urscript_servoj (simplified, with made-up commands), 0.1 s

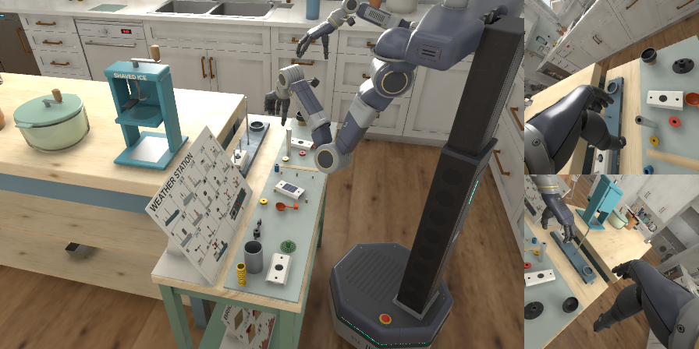R joints 41 74 -64 81 86 -68 -22, 584 -116 1118, 10 14 -98, 57 80 17, 96, tips 15 -12 123, 21 106 124, 4 106 125, -13 107 122, -28 104 102. L joints 38 29 -43 104 30 -87 -17, 507 181 982, 4 7 -100, -86 51 0, 71, tips 15 -4 124, 21 -89 126, 4 -89 125, -12 -90 121, -28 -92 108. Torso joints 658. Base. Camera -356 1167 1705, 56 -57 -61, -73 -69 -2
right: servoj([0.7082, 1.2876, -1.1221, 1.4155, 1.4953, -1.1811, -0.3897])
right: rq_move(0)
right: set_thumb([0.015, -0.012, 0.123])
right: set_index([0.021, 0.106, 0.124])
right: set_middle([0.004, 0.106, 0.125])
right: set_ring([-0.013, 0.107, 0.122])
right: set_little([-0.028, 0.104, 0.102])
left: servoj([0.6675, 0.5089, -0.7434, 1.8119, 0.5200, -1.5204, -0.2903])
left: rq_move(67)
left: set_thumb([0.015, -0.004, 0.124])
left: set_index([0.021, -0.089, 0.126])
left: set_middle([0.004, -0.089, 0.125])
left: set_ring([-0.012, -0.090, 0.121])
left: set_little([-0.028, -0.092, 0.108])
set_torso([0.658])
set_base([0.000, 0.000, 0.0000])

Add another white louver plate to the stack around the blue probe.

left: servoj([0.6627, 0.5263, -0.7807, 1.8067, 0.6206, -1.5319, -0.3763])
left: rq_move(65)
left: set_thumb([0.015, -0.003, 0.124])
left: set_index([0.021, -0.090, 0.126])
left: set_ring([-0.012, -0.089, 0.121])
set_base([0.000, 0.000, -0.0001])
